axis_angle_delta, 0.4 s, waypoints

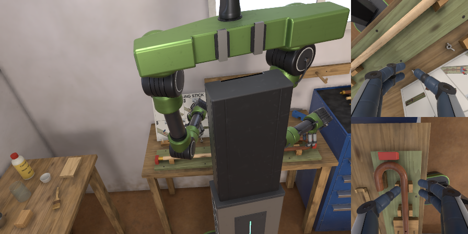R 267 -485 116, 0 0 -100, -100 9 0, 35, tips 0 -27 145, 12 26 146, -12 26 146. L 488 91 134, -3 -1 -100, 78 63 -3, 17, tips 0 18 146, 12 -17 146, -12 -17 146. Base. Camera -699 213 1171, 80 -1 -60, -12 -98 -15

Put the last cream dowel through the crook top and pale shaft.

right position: 0.0 0.0 0.0; gripper: 3.5; thumb: 0.0 0.0 0.0; index: 0.0 0.1 0.0; middle: 0.0 0.0 0.0
left position: 7.7 14.4 -2.4; rotation: 0.09 -0.18 -0.98 6.2; gripper: 1.7; thumb: 0.0 0.0 0.0; index: 0.0 0.0 0.1; middle: 0.0 0.0 0.0
base: 0.0 0.0 0.0
